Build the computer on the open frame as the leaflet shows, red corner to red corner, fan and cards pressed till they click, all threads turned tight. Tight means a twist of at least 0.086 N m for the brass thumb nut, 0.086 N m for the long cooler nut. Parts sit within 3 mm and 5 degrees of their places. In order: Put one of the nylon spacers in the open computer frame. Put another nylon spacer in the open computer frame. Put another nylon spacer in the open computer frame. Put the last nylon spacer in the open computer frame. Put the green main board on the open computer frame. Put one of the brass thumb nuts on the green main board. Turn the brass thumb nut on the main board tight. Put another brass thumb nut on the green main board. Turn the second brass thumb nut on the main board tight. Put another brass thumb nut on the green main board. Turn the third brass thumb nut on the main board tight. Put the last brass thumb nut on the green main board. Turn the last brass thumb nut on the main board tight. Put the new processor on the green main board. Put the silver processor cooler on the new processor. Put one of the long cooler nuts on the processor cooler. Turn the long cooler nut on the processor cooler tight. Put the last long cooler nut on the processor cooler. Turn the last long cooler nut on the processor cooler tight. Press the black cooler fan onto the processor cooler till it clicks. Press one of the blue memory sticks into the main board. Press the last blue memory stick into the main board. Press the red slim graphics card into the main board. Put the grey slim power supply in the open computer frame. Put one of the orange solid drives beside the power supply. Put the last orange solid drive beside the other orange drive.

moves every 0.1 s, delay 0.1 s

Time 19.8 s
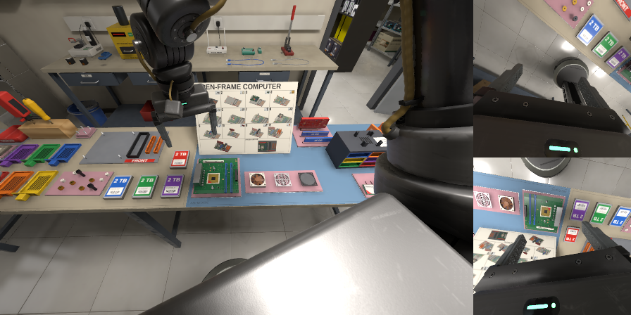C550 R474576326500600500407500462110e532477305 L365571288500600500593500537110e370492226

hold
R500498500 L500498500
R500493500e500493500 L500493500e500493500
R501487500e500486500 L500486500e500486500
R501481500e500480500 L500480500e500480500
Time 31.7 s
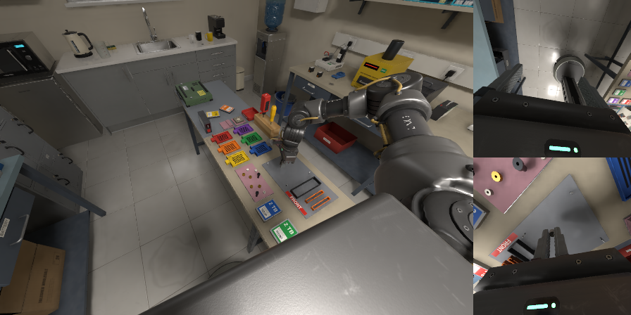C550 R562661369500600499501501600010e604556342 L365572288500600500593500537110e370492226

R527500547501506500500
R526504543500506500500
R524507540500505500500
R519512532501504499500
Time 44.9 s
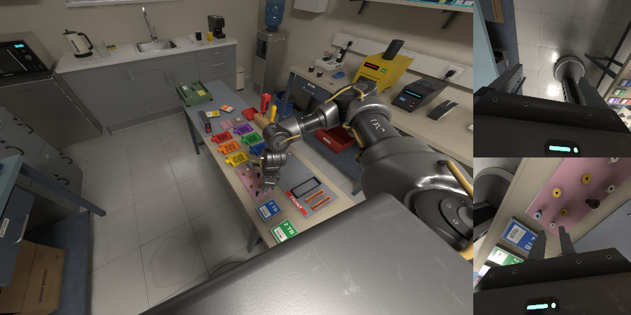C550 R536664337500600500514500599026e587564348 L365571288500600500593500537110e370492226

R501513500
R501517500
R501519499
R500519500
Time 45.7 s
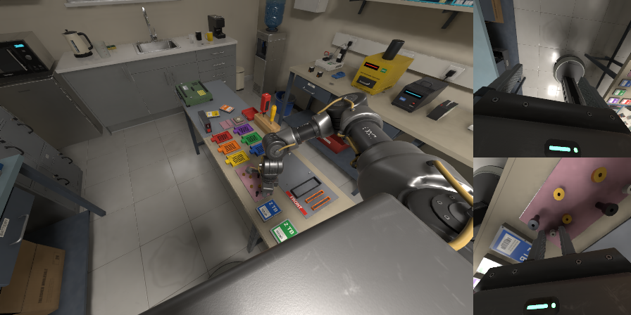C550 R536675337500600500514500599026e586572347 L365571288500600500593500537110e370492226

hold
R500499500500500501482
hold
hold
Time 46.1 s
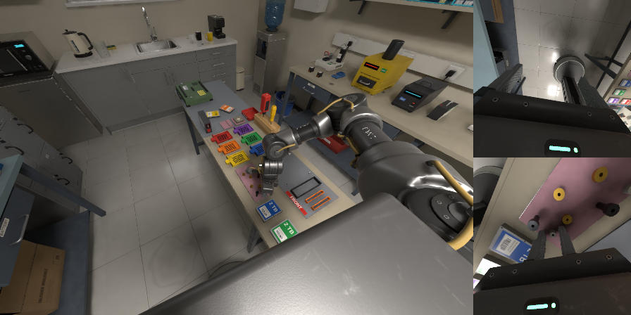C550 R536675337500600500514500599025e587572347 L365571288500600500593500537110e370492226

hold
hold
R500500500500500500497
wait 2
R502485501e501486502
R505470502
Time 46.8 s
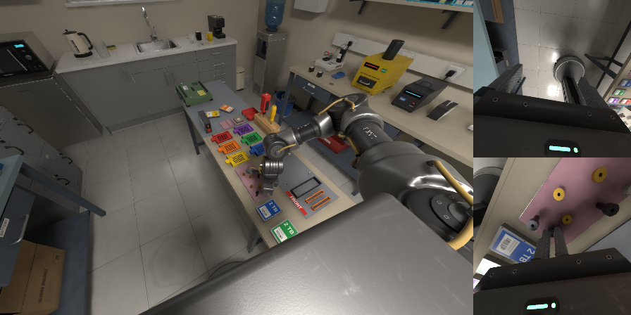C550 R536675337500600500514500599011e587572347 L365571288500600500593500537110e370492226

R512469505
R520477508
R531485513
R539491518
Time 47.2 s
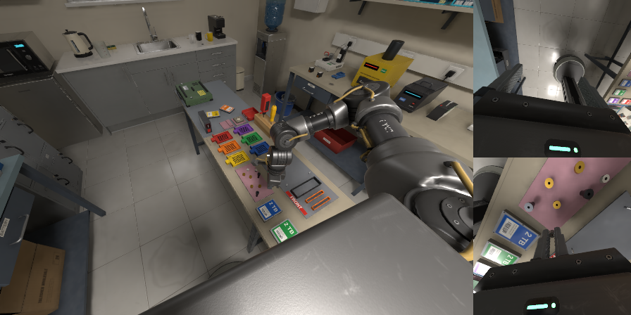C550 R543663340499600500514500599011e594563346 L365572288500600500593500537110e370492226

R545495520
R549497522
R551498522
R551498523e532493478
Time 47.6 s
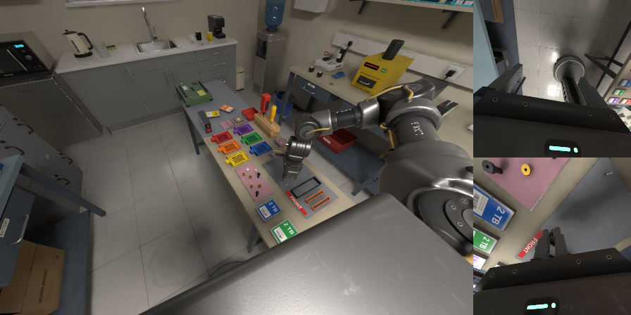C550 R562661349499600500514500599011e611560338 L365571288500600500593500537110e370492226

R550499522e527492480
R549500522
R546504521
R541508518
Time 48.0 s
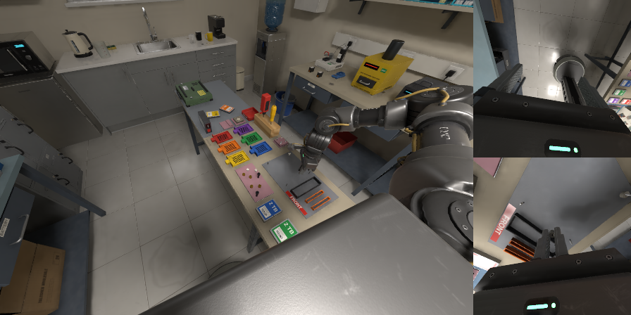C550 R584661358499600500514500599011e624557328 L365571288500600500593500537110e370492226

R533512514
R524514511
R515512507
R508508504
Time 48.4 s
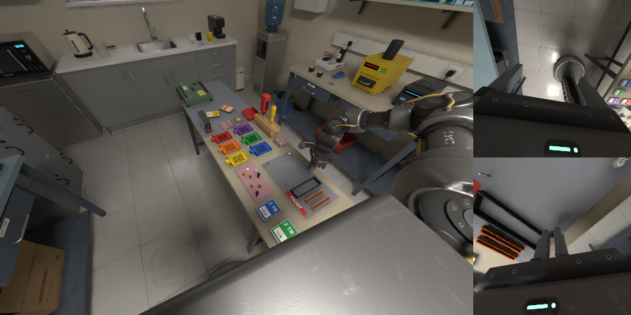C550 R597666364499600500514500599011e627559325 L365571288500600500593500537110e370492226

R503504502
hold
hold
hold
hold
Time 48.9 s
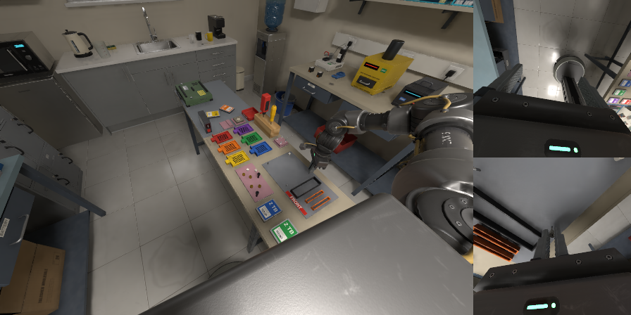C550 R598668364499600500514500599011e627560325 L365571288500600500593500537110e370492226

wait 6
R500501500500500499500
R500503500
R500505499
R500506499
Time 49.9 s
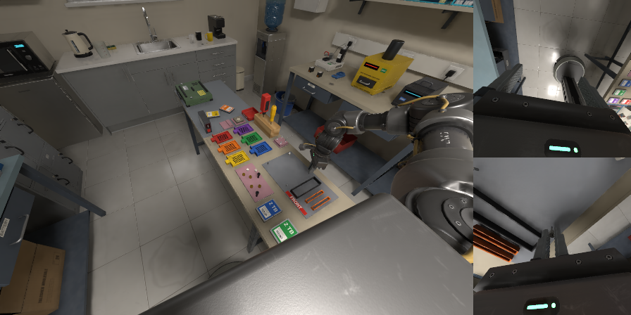C550 R598669364500600500514500599011e626560326 L365571288500600500593500537110e370492226

R500506500
R500505501
R500505500
R500506500
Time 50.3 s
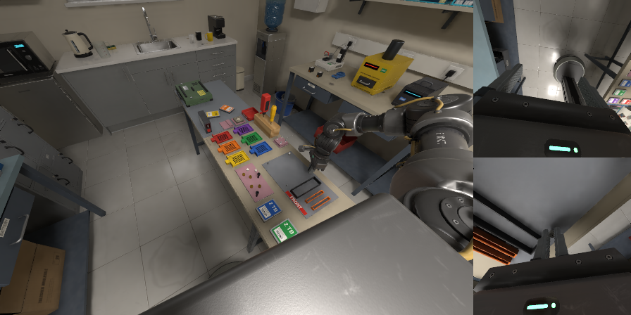C550 R598671364500600500514500599011e625562326 L365571288500600500593500537110e370492226

R500506500
R500506500
R500506500
R500506500
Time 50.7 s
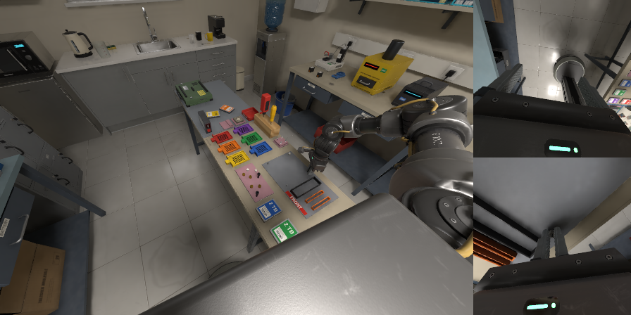C550 R598674364500600500514500599011e625563327 L365571288500600500593500537110e370492226

R500504500
hold
hold
R500500500
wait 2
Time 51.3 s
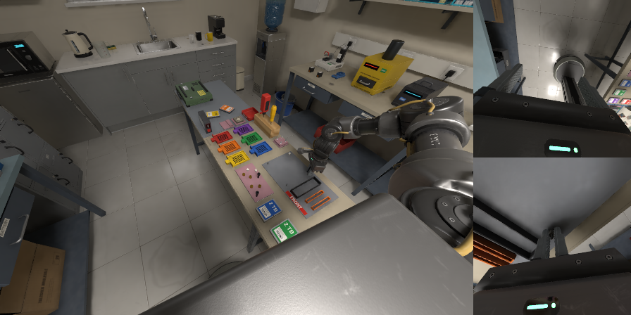C550 R598675364500600500514500599011e624564327 L365571288500600500593500537110e370492226

hold
R500500500500500500509
hold
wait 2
R500494499
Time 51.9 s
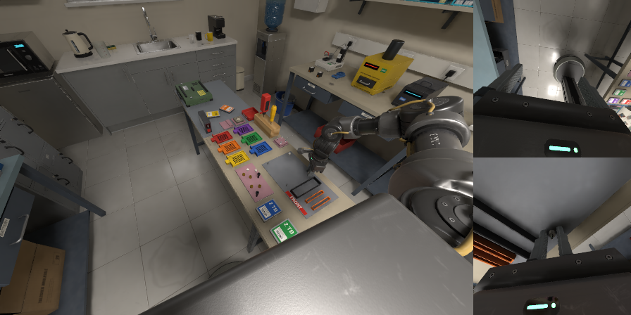C550 R598675364500600500514500599020e624564327 L365571288500600500593500537110e370492226

R499479499
R496468500
R491469500500502500500
R483477501500504500506
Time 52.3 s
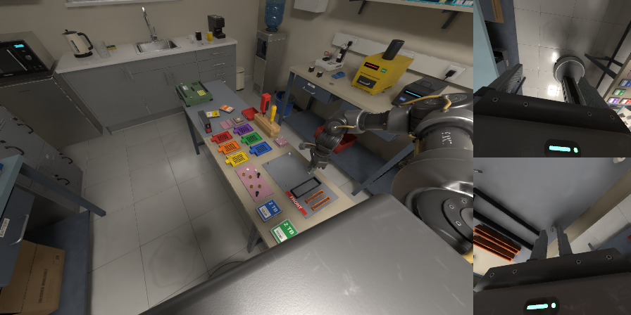C550 R597666364500600500514500599020e626560325 L365571288500600500593500537110e370492226

R472485502500506500500
R463492503500508500500
R455494504500509500500
R452496503499510500500
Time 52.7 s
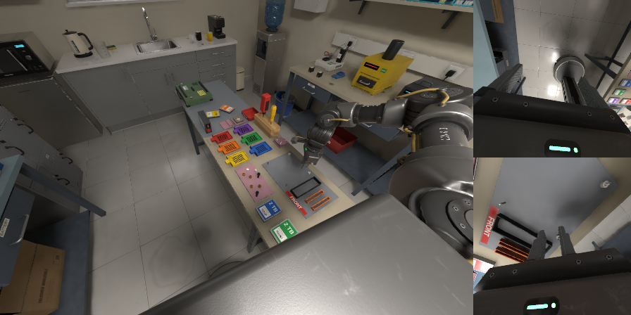C550 R584660365500600501524499597026e623558329 L365571288500600500593500537110e370492226

R450497502500511500500e467499524
R451498502500511500500
R451498503500511500500
R450499503500511500500
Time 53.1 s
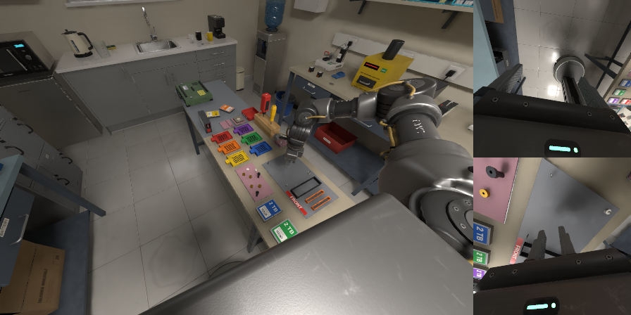C550 R563658367500600500539500592026e610558339 L365571288500600500593500537110e370492226

R450500503500510500500
R453502503500510500500
R456504502500510500500
R462507502500508501500
